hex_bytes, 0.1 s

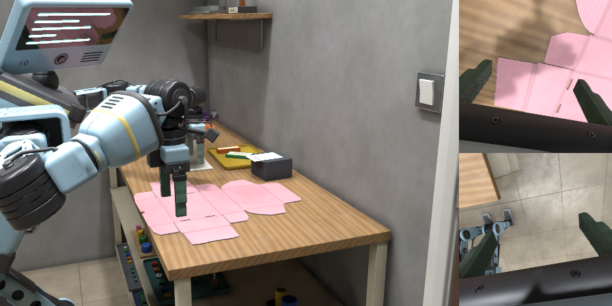R -121 358 945, 0 100 0, 36 0 -93, 110. L -127 469 1666, -1 100 0, 36 0 -93, 110. Base. Camera 572, 0 27 96, 100 2 0

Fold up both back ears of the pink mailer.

80180F804814800817000800800800800800800000800800800
